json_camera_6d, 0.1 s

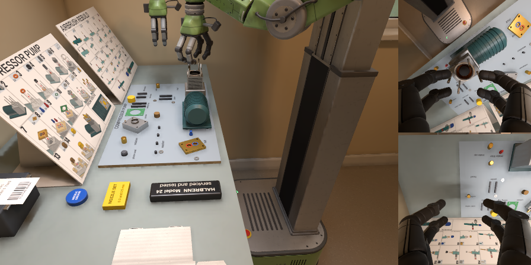R -157 -377 1062, 0 83 55, 7 55 -83, 69, tips 19 -43 146, 18 42 145, -18 42 145, -18 -43 145. L -15 -242 888, 0 83 55, -56 46 -69, 45, tips 19 31 130, 18 -30 130, -18 -31 131, -18 31 131. Base. Camera 1278, 0 -84 -55
{"right": {"position": [-0.157, -0.377, 1.062], "rotation": [0.997, -0.043, 0.058, 0.072, 0.552, -0.831], "gripper": 0.069, "thumb": [0.019, -0.043, 0.146], "index": [0.018, 0.042, 0.145], "middle": [-0.018, 0.042, 0.145], "ring": [-0.018, -0.043, 0.145]}, "left": {"position": [-0.015, -0.242, 0.888], "rotation": [0.830, 0.311, -0.464, -0.558, 0.456, -0.693], "gripper": 0.045, "thumb": [0.019, 0.031, 0.130], "index": [0.018, -0.030, 0.130], "middle": [-0.018, -0.031, 0.131], "ring": [-0.018, 0.031, 0.131]}, "base": [0.000, 0.000, 0.000]}

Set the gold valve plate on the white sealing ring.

{"right": {"position": [-0.157, -0.377, 1.062], "rotation": [0.997, -0.043, 0.058, 0.072, 0.553, -0.830], "gripper": 0.069, "thumb": [0.019, -0.043, 0.146], "index": [0.018, 0.042, 0.145], "middle": [-0.018, 0.042, 0.145], "ring": [-0.018, -0.042, 0.145]}, "left": {"position": [-0.014, -0.256, 0.878], "rotation": [0.830, 0.307, -0.466, -0.558, 0.455, -0.694], "gripper": 0.044, "thumb": [0.019, 0.031, 0.130], "index": [0.018, -0.030, 0.130], "middle": [-0.018, -0.031, 0.131], "ring": [-0.018, 0.031, 0.131]}, "base": [0.000, 0.000, 0.000]}
